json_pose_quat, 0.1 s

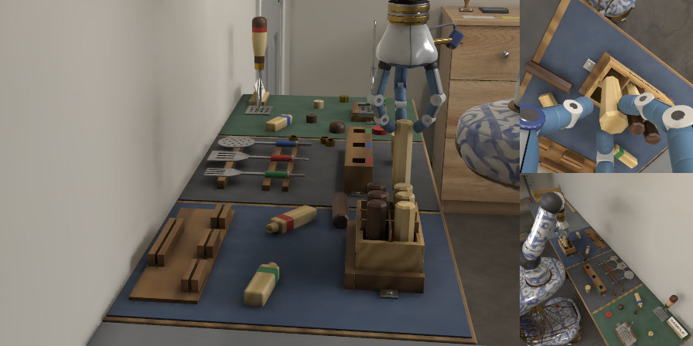R 340 262 200, -1 -3 -100, -8 100 -3, 30, tips 0 -23 145, 21 10 146, -21 10 146. Base. Camera 411 1467 512, 11 -94 -32, -99 -12 0
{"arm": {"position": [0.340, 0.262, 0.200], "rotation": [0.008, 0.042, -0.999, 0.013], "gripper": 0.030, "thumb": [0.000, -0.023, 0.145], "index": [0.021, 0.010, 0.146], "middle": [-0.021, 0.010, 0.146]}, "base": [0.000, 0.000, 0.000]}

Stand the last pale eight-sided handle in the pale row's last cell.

{"arm": {"position": [0.340, 0.266, 0.195], "rotation": [0.011, 0.040, -0.999, 0.003], "gripper": 0.016, "index": [0.018, 0.010, 0.145], "middle": [-0.017, 0.010, 0.145]}}
